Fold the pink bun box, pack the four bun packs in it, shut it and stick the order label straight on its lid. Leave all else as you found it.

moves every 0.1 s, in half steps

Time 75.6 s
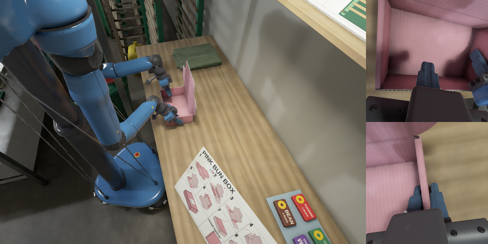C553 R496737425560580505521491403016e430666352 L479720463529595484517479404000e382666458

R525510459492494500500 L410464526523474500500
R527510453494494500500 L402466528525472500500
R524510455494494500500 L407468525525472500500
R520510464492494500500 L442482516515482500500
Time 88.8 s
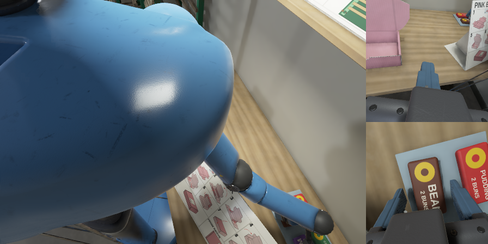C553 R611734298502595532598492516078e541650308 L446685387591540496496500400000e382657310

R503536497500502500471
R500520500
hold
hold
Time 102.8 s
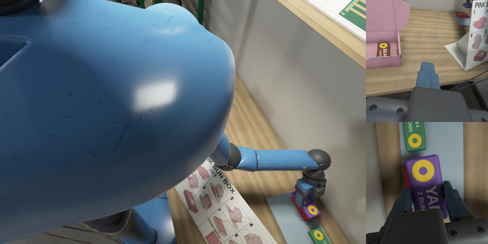C553 R624712307513592463406499465056e536655327 L446685387591541496496500400000e382657310

R486448628498498501500
R481448626498496501500
R479448624496496501500
R477446625497494499500
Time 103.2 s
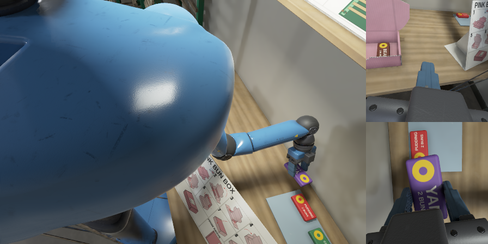C553 R620700334515591461408499462056e534656337 L446685387591541496496500400000e382657310

R474444624496490495500
R469444622495488493500
R465444621497486491500
R462442620498482488500
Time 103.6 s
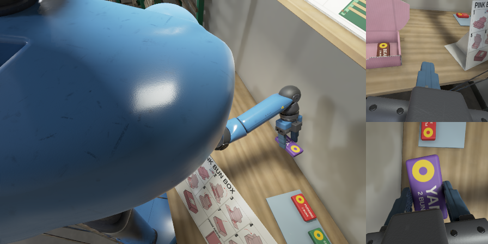C553 R613688361525589461412504453056e531656347 L446685387591541496496500400000e382657310

R459442617497478486500
R451442613499476485500
R446442611500474483500
R439444607501472480500
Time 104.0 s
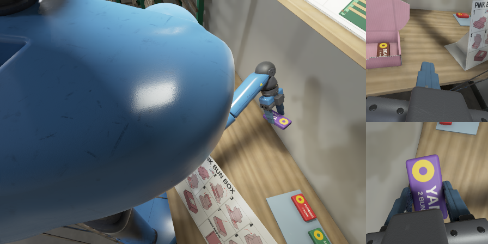C553 R602675386543584467424514437056e524657355 L446685387591541496496500400000e382657310

R431446603501472480500
R423448598502470482500
R416450592505470483500
R407452584505470483500
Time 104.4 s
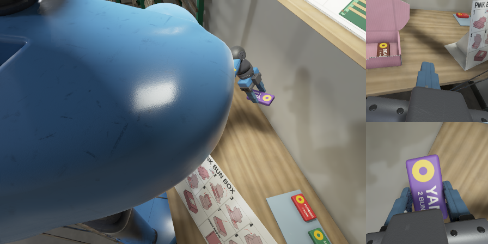C553 R584663408560577481443525422056e514658360 L446685387591541496496500400000e382657310

R401454578505470483500
R393460570507470485500
R386464562508470487500
R381466553509470488500
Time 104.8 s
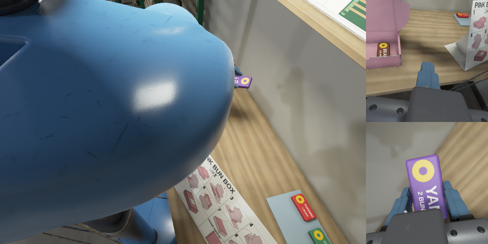C553 R559654423571570500466535413056e503660360 L446685387591541496496500400000e382657310

R378470546509470490500
R374478539507470491500
R369486532508470493500
R368496528508470497500
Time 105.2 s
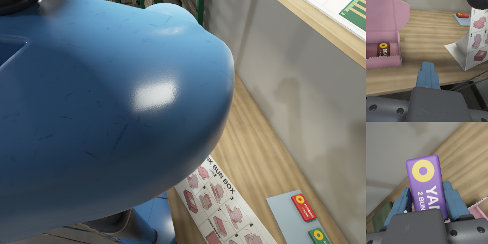C553 R530650431573565521489542410056e492662357 L446685387591541496496500400000e382657310

R367508526504472501500
R369528526501474502500
R375548526496476506500
R389572529490482508500
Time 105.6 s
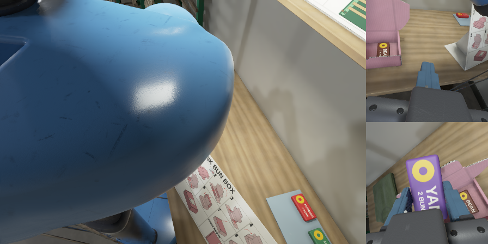C553 R502657437566567534505541409056e485662354 L446685387591541496496500400000e382657310

R407594531484488510500
R429612534479490512500
R451620537475490513500
R472626535473488514500
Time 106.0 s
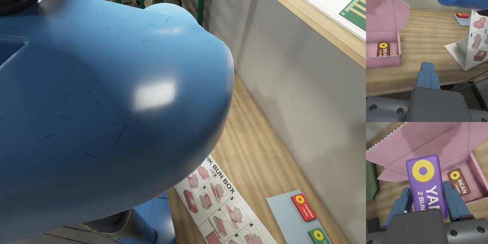C553 R489679443560575528509528404056e482661357 L446685387591541496496500400000e382657310

R489630536474486518500
R506632534476482523500
R517626534478478527500
R522604531485478524500
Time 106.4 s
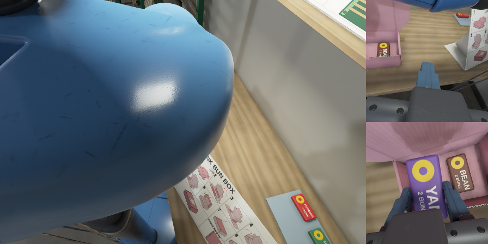C553 R489710452542589519521511403056e484659363 L446685387591541496496500400000e382657310

R521578524493482522500
R515542514
R508512504499498504500
hold
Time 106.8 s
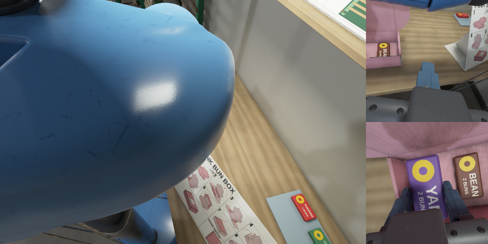C553 R492718455534592520526511404056e486658365 L446685387591541496496500400000e382657310

R499500498
hold
hold
R502504499 L500504500
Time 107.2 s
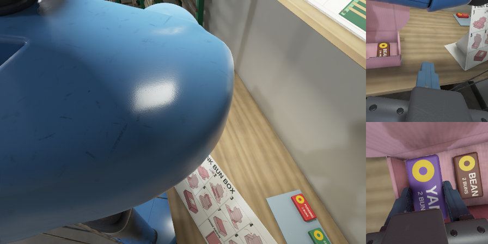C553 R492718455534592520526511404056e486658364 L446685387591541496496500400000e382657310

R500516500e501516502 L500516500e500516500
R500532500e501534502 L500532500e500534500
R500544500e500542500 L500544500e500542500
R500548500e501540502 L500548500e500540500
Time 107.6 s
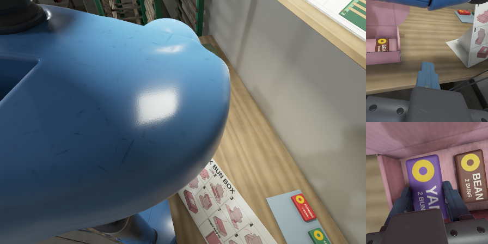C553 R492726454534592520526511404056e486664365 L446694387591541496496500400000e382663310

R500544500e500538500 L500544500e500540500
R500538500e500540500 L500540500e500540500
R500538500e500540500 L500540500e500540500
R499530498e500540500 L499532498e500540500
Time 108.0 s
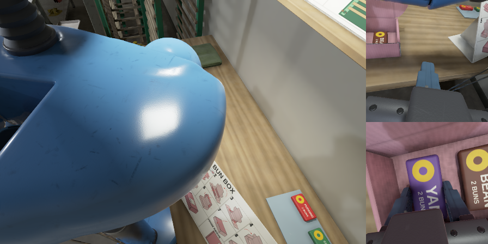C553 R492735455534592520526511404056e486673365 L446702387591540496496500400000e382672310

R499516498e500532500 L499516498e499530498
hold
R500498500
hold
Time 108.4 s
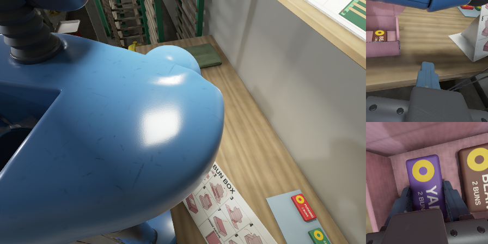C553 R492736455534592520526511404056e486677365 L446704387591541496496500400000e382676310

hold
R501516497489498498500
R503528497477496495516
R502518499483498495500 L501500502
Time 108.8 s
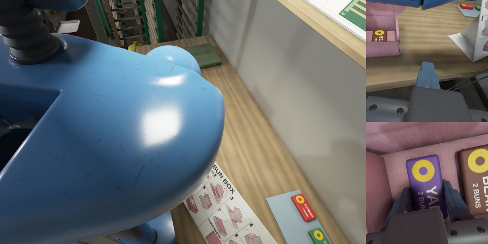C553 R492740454536593511528501404056e486675369 L446704387591541496496500400000e382676310

hold
hold
hold
hold
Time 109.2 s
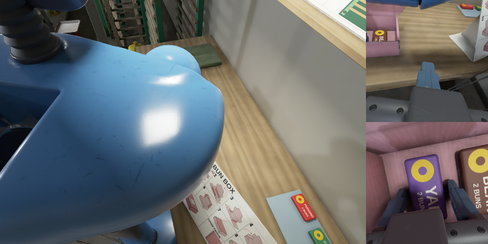C553 R492740454536593510527500404072e485674370 L446704387591541496496500400000e382676310

R499492498
R499458498505500502500
R497422499510500503500
R497406499512500504500
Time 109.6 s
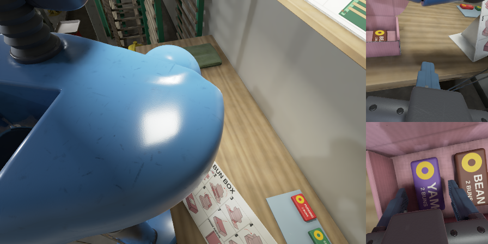C553 R492729454534593515528505404072e486676367 L446704387591540496496500400000e382676310

R497402499513498502506
R498388501509492490500
R499374503507486478500
R498366501510484473500
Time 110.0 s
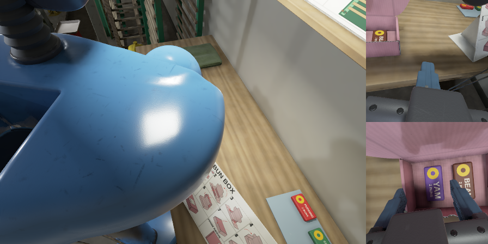C553 R491706454539589524534510407078e485677365 L446704387591541496496500400000e382676310

R501364497510484475500
R510364492513482478500
R521368488516482479500
R540374486513482478500
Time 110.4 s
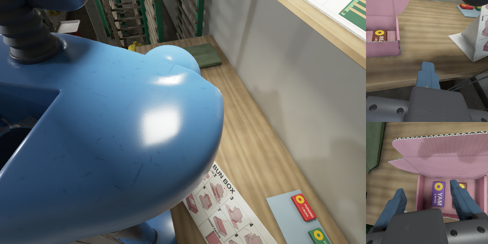C553 R493677452549578539548513413078e483676366 L446704387591540496496500400000e382676310

R560386485508480476500
R588412490498480475500
R611440494487482475500
R625472498477486478500
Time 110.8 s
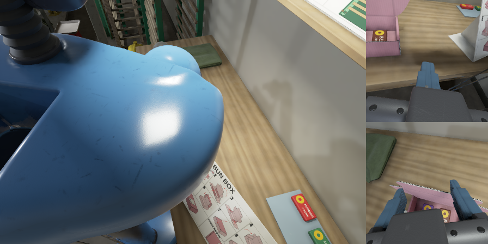C553 R515657450556569545564499423078e487675369 L446704387591540496496500400000e382676310

R632498500469488484500
R632518495464488489500
R628528490466488493500
R624536483465488498500
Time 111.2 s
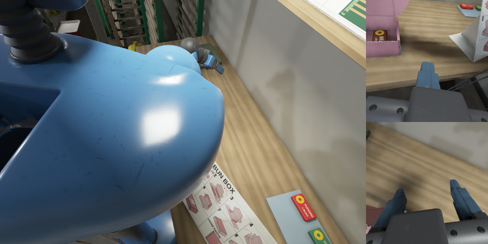C553 R544661449557576532570475433078e499673373 L446704387591541496496500400000e382676310

R621542476465488502500
R618548466463488505500
R612552458464486507500
R608552451465484510500
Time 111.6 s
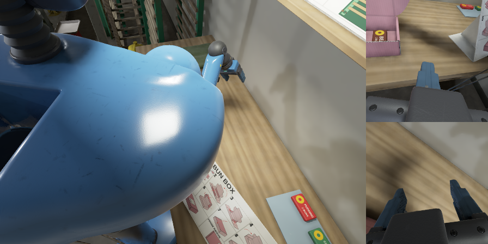C553 R566671442552584517576463447078e512671374 L446704387591541496496500400000e382676310

R602554442467484514500
R595556434469482515500
R591558427471480519500
R584558421471478521500
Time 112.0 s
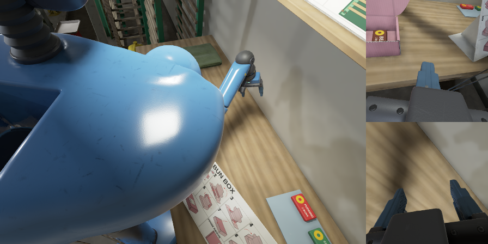C553 R591685425537593500589464471078e524669370 L446704387591541496496500400000e382676310

R577558413474478522500
R569556407478478523500
R563554403483476525500
R556552397486478526500
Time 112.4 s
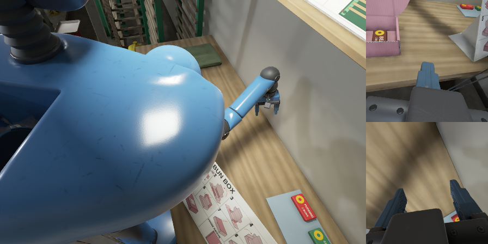C553 R604696407522597491597477491078e534667364 L446704387591541496496500400000e382676310

R553548392488480526500
R547544388494482524500
R542540385497484522500
R536536381501486521500
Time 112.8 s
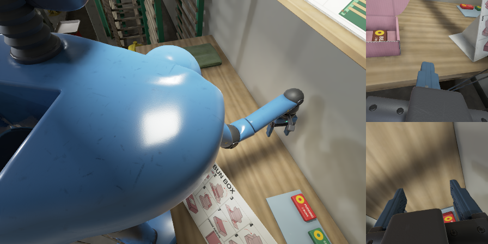C553 R616708379503599488600498507078e543666354 L446704387591541496496500400000e382676310

R533532380504488518500
R529532379505490515500
R527530380509490514500
R527528380512490509500
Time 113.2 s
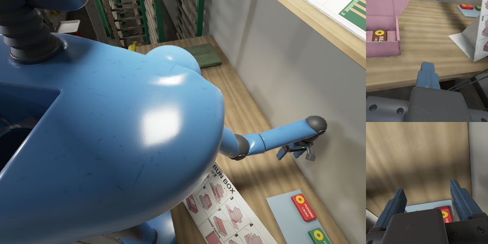C553 R622714355492599493599509515078e549665341 L446704387591541496496500400000e382676310

R529528379514492503500
R529530379517492500500
R529532379518492496500
R530534381516492490500
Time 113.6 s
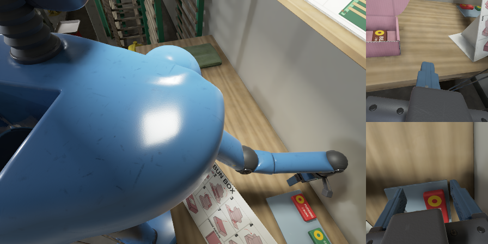C553 R628721328492600505597507522078e553662327 L446704387591541496496500400000e382676310

R531534385515492484500
R526530401513494483500
R520520427509496484500
R512510462
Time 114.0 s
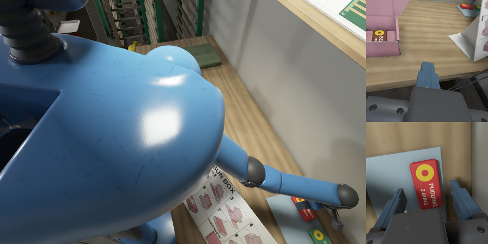C553 R634728305503599516596493527078e555659315 L446704387591541496496500400000e382676310

R504502488
hold
hold
hold
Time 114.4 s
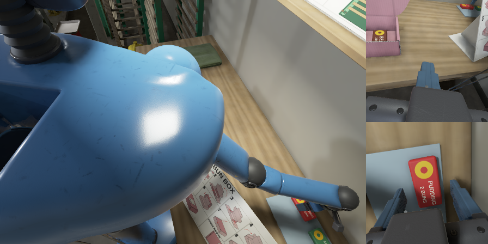C553 R634728305503599515596493527078e555658314 L446704387591541496496500400000e382676310

hold
R502528499
R501554497
R501552497
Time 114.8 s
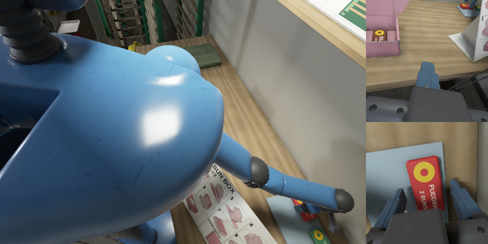C553 R634735304503599515596493527078e557656313 L446704387591540496496500400000e382676310

R502536499500500500471
R500520500
hold
hold
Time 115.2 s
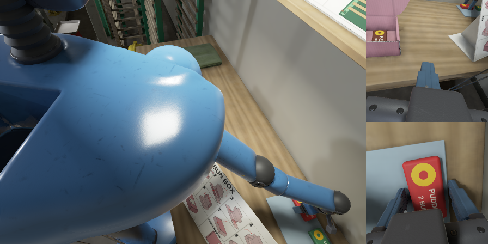C553 R635740304503599515596493527065e560653313 L446704387591541496496500400000e382676310

hold
hold
R500498500
R500486500
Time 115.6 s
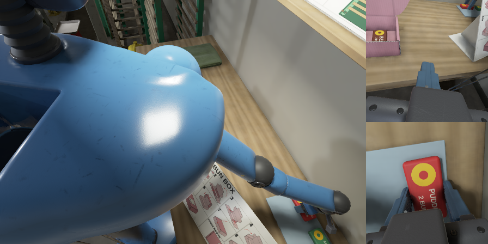C553 R635739304503599515596493527056e560653313 L446704387591541496496500400000e382676310

R500470500
R500452500499500498490
R497436510501502502500
R485438552506508511500
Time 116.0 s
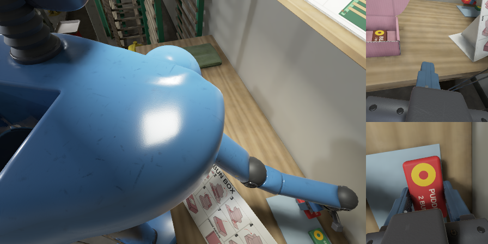C553 R634728306502599516597494525056e556658314 L446704387591541496496500400000e382676310

R474446601511512519500
R472452623511512519500
R473454626510510516500
R474454628508510512500
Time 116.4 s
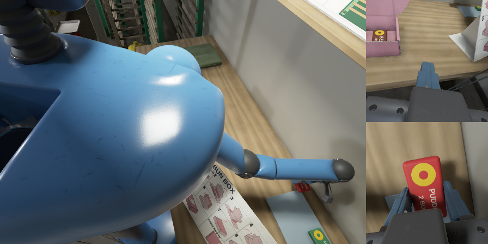C553 R629719329493597522598503518056e553662323 L446704387591541496496500400000e382676310

R474456628510508509500
R473458626509506507500
R473458626510506503500
R471458627509508501500
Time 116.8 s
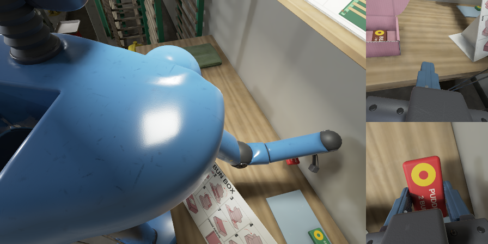C553 R623709357490595528599506512056e550665334 L446704387591541496496500400000e382676310

R469456626509508501500
R464454624511508500500
R460452620511510500500
R457450617509512501500
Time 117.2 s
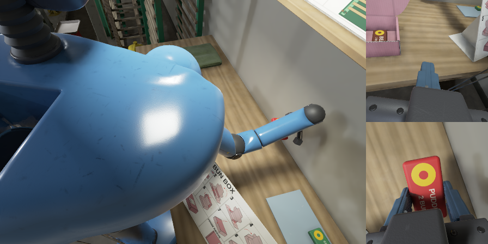C553 R614698388493593536600506504056e546667343 L446704387591541496496500400000e382676310

R454448614510512503500
R449446612510514503500
R446444609510516503500
R440444604507516502500
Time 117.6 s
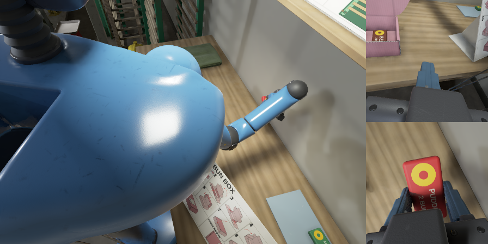C553 R604687409496591542600507495056e542667353 L446704387591541496496500400000e382676310

R434442600507516502500
R427442594510516503500
R421442588510516503500
R414444580511516500500
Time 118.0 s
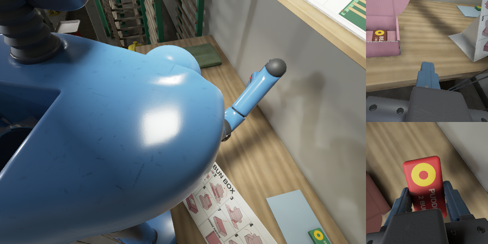C553 R586673433501588548598509481056e536667362 L446704387591541496496500400000e382676310

R407444574511516500500
R401446567513516500500
R394448559513514502500
R387450547515512501500
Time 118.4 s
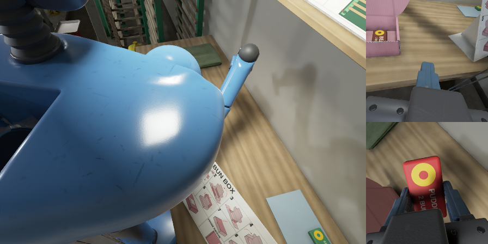C553 R567663446507584554595511471056e526669369 L446704387591541496496500400000e382676310

R384452537515512501500
R382456525516512503500
R378458516517512507500
R374466505518514508500
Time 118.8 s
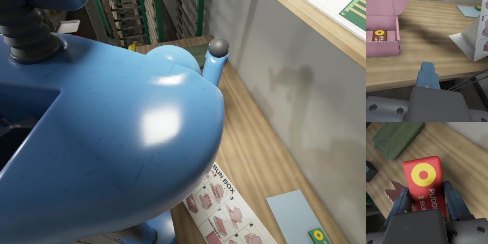C553 R536652452511575565591519462056e513672371 L446704387591541496496500400000e382676310

R373474495517514511500
R375488483512514515500
R377504476508516516500
R383530470500520519500
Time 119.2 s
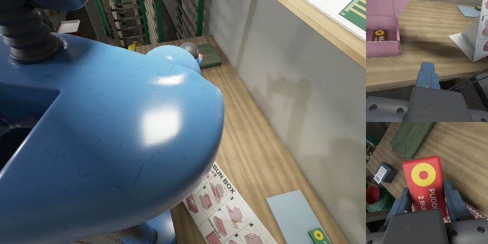C553 R508651448512571569583531453056e499676367 L446704387591541496496500400000e382676310

R392554466492524520500
R409580467485526516500
R429602468478526514500
R453618470472526512500
